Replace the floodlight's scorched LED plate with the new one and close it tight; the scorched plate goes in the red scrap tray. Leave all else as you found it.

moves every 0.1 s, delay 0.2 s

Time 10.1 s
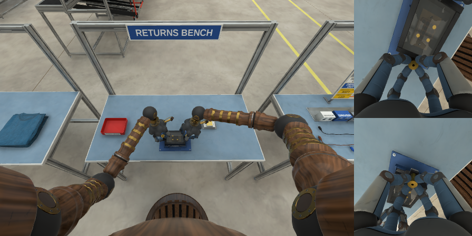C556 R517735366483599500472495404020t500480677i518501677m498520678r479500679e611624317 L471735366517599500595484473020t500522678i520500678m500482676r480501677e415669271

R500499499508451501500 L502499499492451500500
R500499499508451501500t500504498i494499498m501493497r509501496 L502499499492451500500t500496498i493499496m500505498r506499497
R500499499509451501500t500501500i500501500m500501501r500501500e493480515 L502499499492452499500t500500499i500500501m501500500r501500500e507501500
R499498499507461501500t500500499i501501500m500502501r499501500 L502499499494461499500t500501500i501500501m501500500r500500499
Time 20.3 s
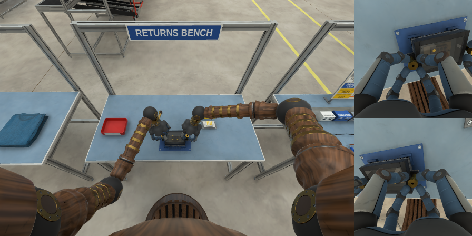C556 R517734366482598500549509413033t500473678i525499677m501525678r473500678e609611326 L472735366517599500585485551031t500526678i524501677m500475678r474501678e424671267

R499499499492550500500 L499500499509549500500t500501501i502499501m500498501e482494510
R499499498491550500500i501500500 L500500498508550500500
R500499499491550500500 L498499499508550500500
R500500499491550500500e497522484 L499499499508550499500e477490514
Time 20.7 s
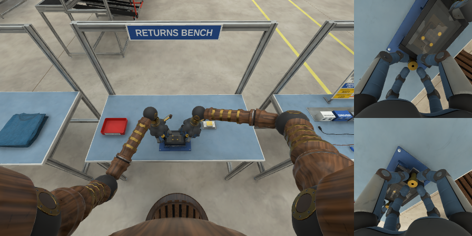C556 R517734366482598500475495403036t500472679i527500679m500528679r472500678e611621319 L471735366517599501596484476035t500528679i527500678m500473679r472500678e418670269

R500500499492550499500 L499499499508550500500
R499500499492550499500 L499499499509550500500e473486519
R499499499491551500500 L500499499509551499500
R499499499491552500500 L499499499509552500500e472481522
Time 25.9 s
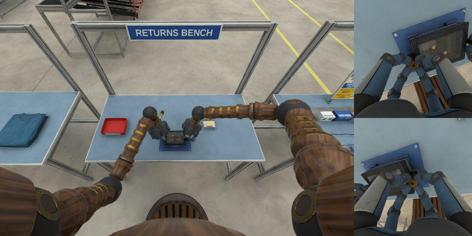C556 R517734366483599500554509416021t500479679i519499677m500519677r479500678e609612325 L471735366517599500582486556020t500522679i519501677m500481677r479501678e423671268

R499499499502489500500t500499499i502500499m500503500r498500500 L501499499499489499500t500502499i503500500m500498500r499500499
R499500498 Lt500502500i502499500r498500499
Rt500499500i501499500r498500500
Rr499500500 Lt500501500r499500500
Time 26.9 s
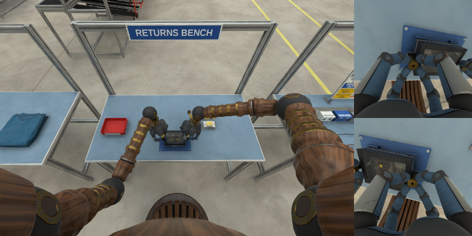C556 R517735366482598500580514442027t500476678i522499678m499523678r476500679e608607329 L471734366518598500556490582026t500525679i523500677m500478677r476501678e426672266

Li501500501m500498501
R499499499499507500500t500496500i504500500m500504500r496500500 L500500499502508500500t500504500i505500501m500495501r496499500
R499499499495526500500i505501501m501505501e501509495 L500500499505527500500e491497507
R500499498492542500500 L499499499507542501500t500503500r497500500
R500499499492548500500t500498500 L499499499508547500500
R500500499492548500500 L500499498508548500500e486496507
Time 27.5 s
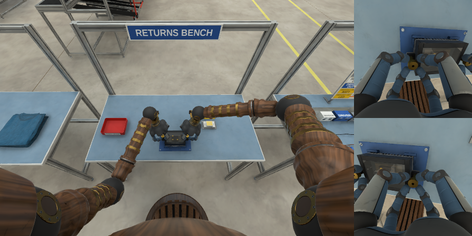C556 R516734366482598500568512428032t500474678i525499678m499525678r473500679e608609328 L472735366517598500571487569034t500528679i527500679m500474679r473500679e425672267

R500500499492548500500i501500500m500501500 L499499499509548500500
R500499499491549499500e500521486 L499499499509549500500e483494510
R499499499491550499500 L500500498508550500500
R499500499492550500500 L499500499508550500500e478491513
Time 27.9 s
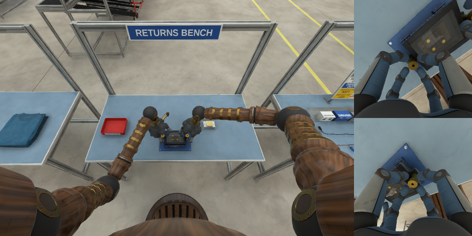C556 R517735366482598500501500400036t500472678i527500678m500527679r472500679e611619320 L471734366517599501599483502036t500529679i528500679m500472679r472500679e420670269

R499500498492550500500 L499499499509550499500
R500499499491550499500e495523483 L499499499508550499500e475488516
R499499499491551499500 L500499499508551500500
R499500499491552500500 L499499499509552500500e472483521
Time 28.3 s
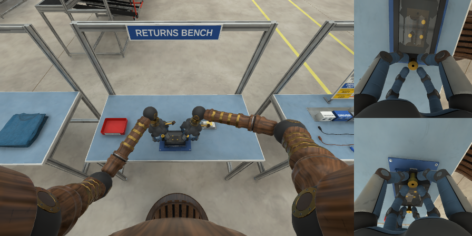C556 R517735366482598500430487429037t500472678i528500678m500528679r472500679e611629312 L471735366517599501570488430036t500529679i528500679m500472679r472500679e412668272

R500500499491552500500 L499499499509552500500
R500499499491552499500e489524481 L499499499509552500500e473479524
R499500498491552499500 L500499499509552499500
R500500499491552500500 L499499499509553499500
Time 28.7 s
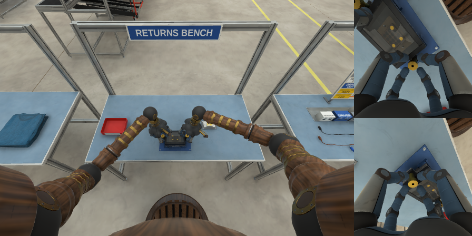C556 R517735366482598500402482503037t500472678i528500678m500528679r472500679e608641302 L471735366517599501498501400036t500529679i528500679m500472679r472500679e400661280

R500500499491553500500e483523479 L500498499509553500500e479474527
R500499499491553499500 L500498499509552500500
R500499499492552499500 L500499500508552500500
R500500499492552500500r501500500e477520480 L500499499508552500500t500499500i499500500m500501500
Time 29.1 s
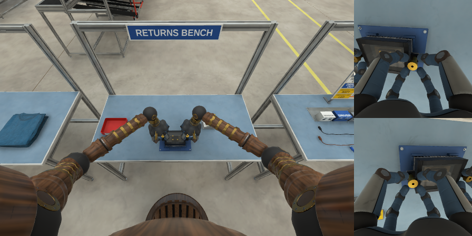C556 R517734366482598499436489576037t500472678i528500678m500528679r472500679e602652292 L472735366517599501426513434036t500529679i528500679m500472679r472500679e389651290

R500500499491552500500i499500500m500499499r502500499 L500499499509552500500t500498499i497500499m500503499r502500499
R500499499491552499500t500503499i495500498m500494498r506500498 L500499499509553500500t500495498i492500497m500508497r507500497e491472525
R499499498491552499500t500502500i499500500m500498500r501500500 L500499499509552500500t500498499i498500499m500503499r502500499
R500500499492551500500i498500499m500498499r502500499e477512487 L500498499509551499500t500497499i495500498m500505498r504500499
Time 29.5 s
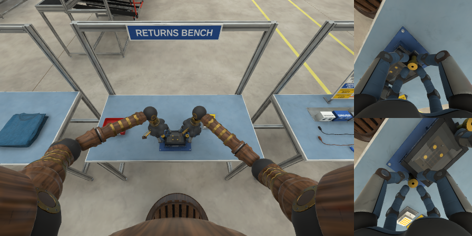C556 R517735367482598500512503599037t500472678i528500678m500528678r473500679e591661282 L472735366517599500402517511035t500528679i527500679m500473679r472500679e382640300

R500500498492550500500t500500501i501500501m500501501r500500501 L500499499508550500500t500498501i498500501m500497501r501500502
R500499499492550499500t500504501i497500501m500497501r503500501 L501499499509550500500
R500500498493540499500m500498501e486504496 L501499499507540500500t500497501i498500501r497500501e501479518
R500500498497519500500t500505500i496500500m500496500r504500500 L500498499503520500500t500496500i497500501
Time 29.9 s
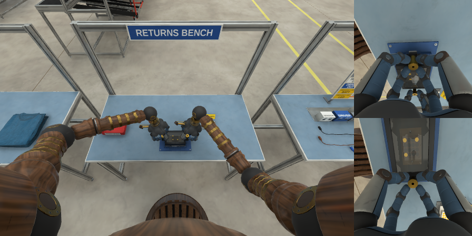C556 R517734367482598500579515560032t500473678i525500678m500525678r475500678e580667275 L472735366517599500440510579027t500524678i522500677m500477677r476500678e380628310

R501499499500505500500i498500500m500498500r501500500 L500499499t500498499i497500499m500504499r505500498
Rt500503498i496500498m500495498r505500498 Lt500496497i493500496m500509496r511500496
Rt500506497i492500496m500491496r509500496 Lt500498498i495500496m500507497r509500497
R500499499500499500500t500505497i493500496m500492496r508500496 Lt500497498i495500497m500505498
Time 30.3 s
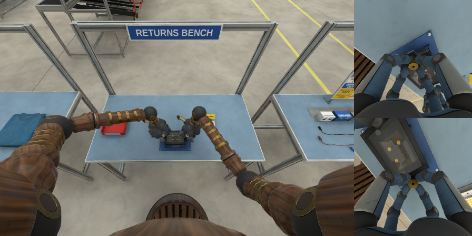C556 R517735366482598500595517526024t500479679i522500679m500523679r478500679e576669273 L472735366517599500474505596026t500521679i520500679m500475678r475500678e379622315

Li494500497r507500497
L501498499t500496498
Rr507500496
Ri494500497m500492496r508500496
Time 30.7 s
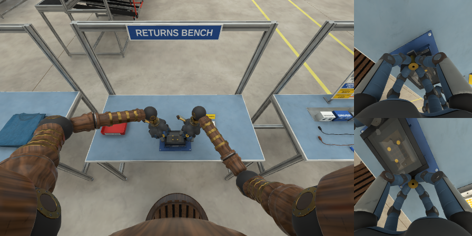C556 R517735366482598500595517526022t500480678i521500678m500521678r480500678e576669273 L472735366517599500473505596022t500521678i520500678m500479677r478500678e379622315

Lt500497499
Ri493500497
R501498499501498500500t500505498 L501498499500498500500
R500498499504480500500m500491495r509500495 L501498499497481500500
R500498498507460500500t500505497i492500496e517492513 L501498499493461500500i493501497m500504498
R501498498508452500500t500505497m501489495r510501495 L501498498492451500500t500496498i492500496m500505498r507501497
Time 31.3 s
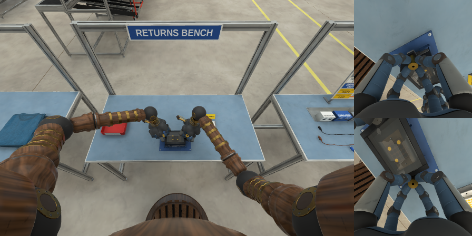C556 R517735366483598500593516532022t500480678i520501678m500521678r480499678e576669273 L472735366517599500468505594022t500521678i520501678m501479677r479500678e379622315

R501499499509450501500i491498495m501489494e523488518 L501499498492450500500t500495497i490499495m499507497r508502496
R501498499509449501500 L500499499491449500500t500494497r509502496
R500498499509448500500e526483522 L500499499491448500500m499507496
R500498499509448500500 L501499499491447500500
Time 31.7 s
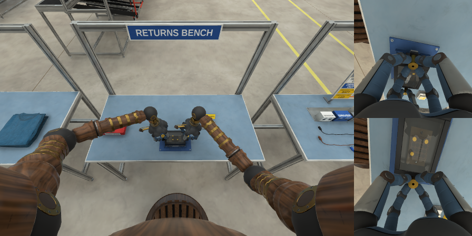C556 R517735366483599500546508588021t500481678i520501678m499521678r480499678e585665277 L472735366517598500413515547021t500520678i520502678m501479677r480500678e380632306

R500498499509448501500e525479524 L501499498491447500500t501495498i490499495r508503496e513524481
R500499499509447501500 L500499498491448500500
R500499499509447501500 L501499499491448500500
R500499499509447501500e518475526 L501499498491447500500
